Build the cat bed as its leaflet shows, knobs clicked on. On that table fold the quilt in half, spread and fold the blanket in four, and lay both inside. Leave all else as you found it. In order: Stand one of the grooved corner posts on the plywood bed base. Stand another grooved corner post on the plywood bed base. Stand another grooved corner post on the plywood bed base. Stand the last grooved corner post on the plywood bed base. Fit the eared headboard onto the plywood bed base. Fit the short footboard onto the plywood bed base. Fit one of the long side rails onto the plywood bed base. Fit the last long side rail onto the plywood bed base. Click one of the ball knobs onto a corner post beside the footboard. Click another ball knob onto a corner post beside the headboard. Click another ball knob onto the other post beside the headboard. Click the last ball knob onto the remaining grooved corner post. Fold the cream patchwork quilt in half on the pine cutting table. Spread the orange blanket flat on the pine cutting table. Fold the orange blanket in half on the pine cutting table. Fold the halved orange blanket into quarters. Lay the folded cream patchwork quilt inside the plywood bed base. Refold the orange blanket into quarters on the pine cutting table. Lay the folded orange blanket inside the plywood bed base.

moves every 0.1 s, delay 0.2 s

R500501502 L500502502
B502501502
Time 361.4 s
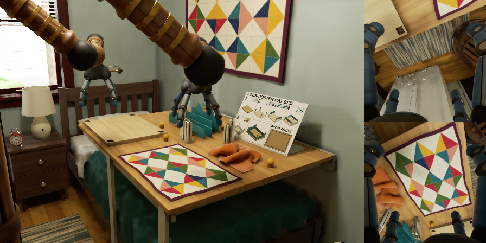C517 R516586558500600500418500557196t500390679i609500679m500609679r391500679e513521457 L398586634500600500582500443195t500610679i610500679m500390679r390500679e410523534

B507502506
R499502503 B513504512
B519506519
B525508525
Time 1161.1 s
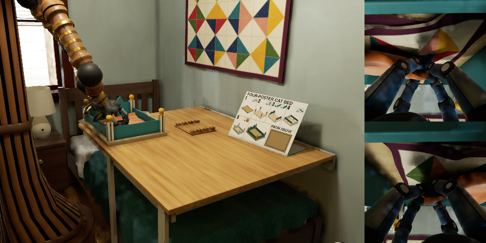C517 R414640706552579532511457589009t500493678i512498677m501521679r484504677e400550588 L388640750553579531416544532008t500508679i512503680m500481679r485499680e306535808

R500500498t500479502i519505503m499512501r485498502 L497500501t500522502i519495500m500487501r483500501
R500500497t500489501i516504502m500509501 L497500502501500500500t500510501i514497499m500489501r489500502
R500500497t500497501i507501501m500503501r496500501 L497500502t500502500i505499500m500496501r497500501
R500500498i500500501m500499500r500500501 L497499502i499500500m500501500
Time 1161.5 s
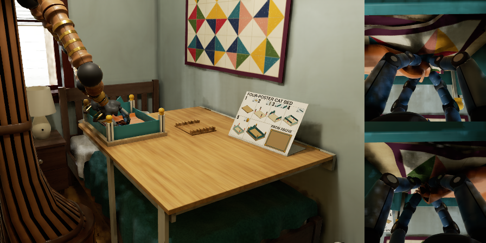C517 R415640705553579532511457589041t500470678i530500678m500531678r470500678e401549588 L387640751553579531416544532042t500531679i531500679m500470678r470500678e306534808

R499500498t500501500i497499500m500498500 L497499502r501500500
R499500497i497499500 L497500502m500502500
R500500497 L497500502
R500500498
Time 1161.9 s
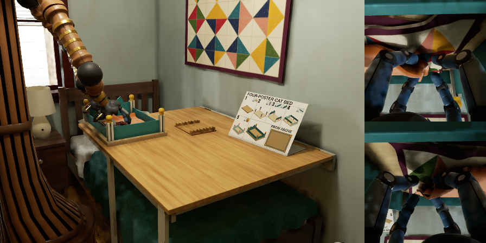C517 R415639704553579532511457589043t500469679i533500679m500531679r468500679e401549587 L386639752553579532416543532043t500531679i532500679m500469679r469500679e305534809

Ri499500500 L498500501
R499500499
hold
hold
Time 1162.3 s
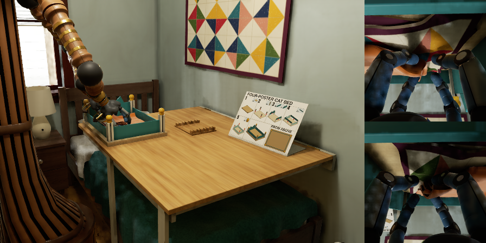C517 R415639703553579532511456589042t500469679i531500679m500531679r469500679e401548586 L385639753553579532416543532042t500531679i531500678m500469679r469500679e305533809

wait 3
L499501499
hold
hold
L499501500
hold
hold
R498500499 L498500499
R497499497499500500500 L497499498499500501500
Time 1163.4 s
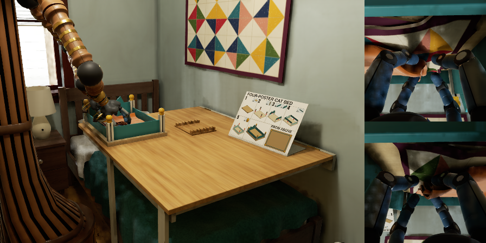C517 R415639703553579532511457589042t500469679i531500679m500531679r469500679e401548586 L385639753553579532416543532042t500531679i531500678m500469679r469500679e305533809

R495498496499500501500 L495498497498500502500
R493498495498500503500 L493497497498500503500
R492497494498500503500 L491497496498500503500
R492496495498500503500 L491496496498500503500
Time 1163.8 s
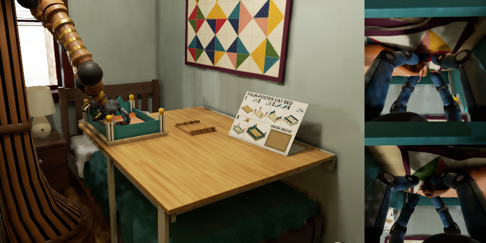C517 R413638702551581530512459590042t500469679i531500679m500531679r469500679e402547586 L383638752550581530415542531042t500531679i531500678m500469679r469500679e304532810

R492495494498500504500 L491495496498500504500
R492494494497500504500 L492494496498500504500
R493494495497500503500 L493494496498500504500
R493493496498500504500 L493493495497499504500
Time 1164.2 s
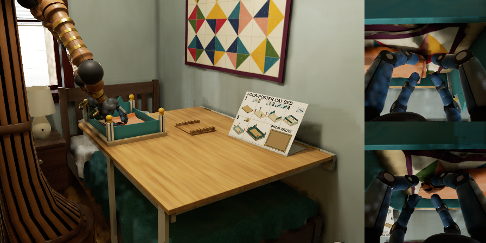C517 R410636699546584528514462591042t500469679i531500679m500531679r469500679e403546584 L379636750546584528412538530042t500531679i531500678m500469679r469500679e304530812

R493492496498500504500 L493492495497499503500
R493493496497500503500 L494492495498500503500
R494493496498500503500 L494494496498500504500
R495494496498500503500 L495495497498500503500e504491505
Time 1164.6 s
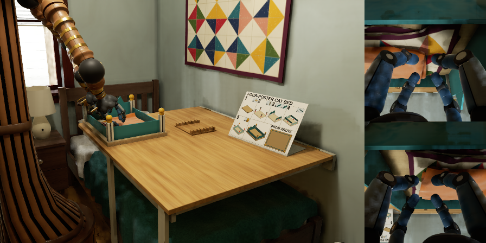C517 R406632698541588525516466593042t500469679i531500679m500531679r469500679e404545583 L376632748541588525410534528042t500531679i531500678m500469679r469500679e303528814

R496496497498500502500 L496496498499500502500
R497498498499500502500 L497497498499500502500
hold
hold
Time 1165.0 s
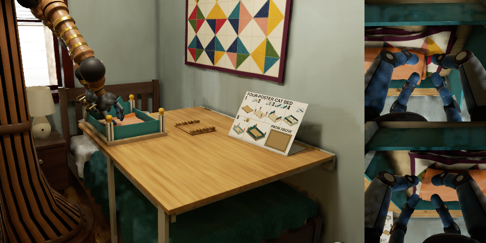C517 R405630696538590523517469593042t500469679i531500679m500531679r469500679e405543583 L375630747538590523409531528042t500531679i531500678m500469679r469500679e304526815

hold
R498497500499500501500 L498497499499500501500
R498492499498500502500 L498493499498500502500
R498488499497500504500 L499488499498500504500
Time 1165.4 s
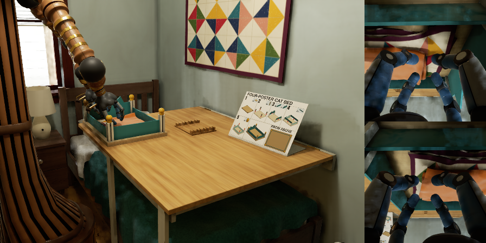C517 R405629696537590522518470594042t500469679i531500679m500531679r469500679e405543583 L374629747537590522409530527042t500531679i531500678m500469679r469500679e304525816

R497484500496500506500 L498485498497500506500
R497481500496501507500e503500503 L498481498496500507500
R497478499495501508500 L498478498495500507500
R498477499494500508500 L498477499495500508500
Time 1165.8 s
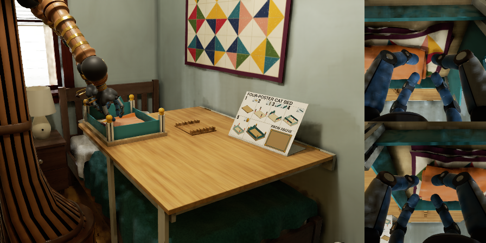C517 R404622696529594518520476595042t500469679i531500679m500531679r469500679e407542584 L374622746529594518406524526042t500531679i531500678m500469679r469500679e306521818

R499476500495500508500 L498477500495500508500
R500477500495500508500 L499477500495500508500e508478511
R500477499495500508500 L500477501495500508500
R500480499495500507500 L500479500495500508500
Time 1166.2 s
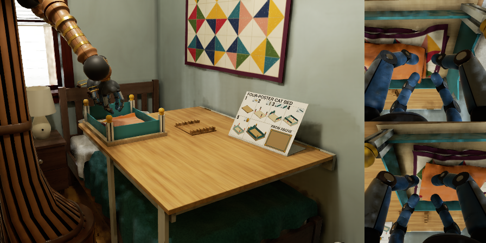C517 R403612696517598510523486596042t500469679i531500679m500531679r469500679e410542586 L373612746518598511404515525042t500531679i531500678m500469679r469500679e308513823

R500483499496500506500 L499482500496500507500
R500487500497500504500 L499487500497500505500
R500491500497500503500 L499492501498500503500
L499496501
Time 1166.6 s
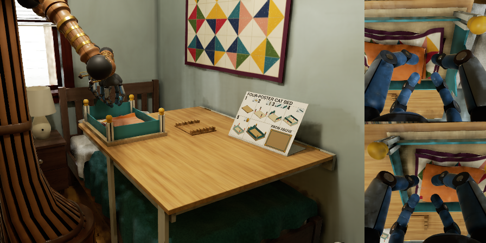C517 R403604695508600505524494597042t500469679i531500679m500531679r469500679e412541589 L372604746508600505403506524042t500531679i531500678m500469679r469500679e310508825

R499500499
hold
hold
R500500499t500497500i503500500m500503500r498500500 L499500499t500503500i502500501m500497500r497500500
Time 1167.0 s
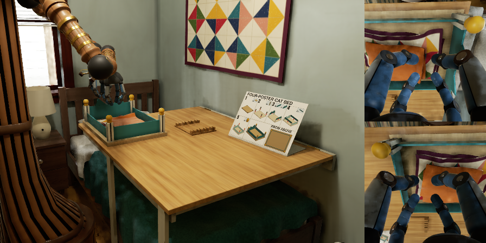C517 R403602695506600503524496597042t500469679i531500679m500531679r469500679e412542590 L372602746506600504403505524042t500531679i531500678m500469679r469500679e310507825

R500499499500500501500t500492500i508500500m500508500r492500500 L499499499499500501500t500508500i508500501m500492500r492500500
R500497499t500487500i513500500m500514500r487500500 L499498500t500513500i513500500m500487500r487500500
R500496499499500501500t500484500i517500500m500517500r483500500 L499496501499500501500t500516500i517500500m500483500r483500500
R499495498499500501500t500483500i518500500m500518500r482500500 L499495501499500502500t500517500i518500500m500482500r482500500
R499495498499500502500t500483500i519500500m500518500r481500500 L498495500499500502500t500517500i519500500m500481500r481500500
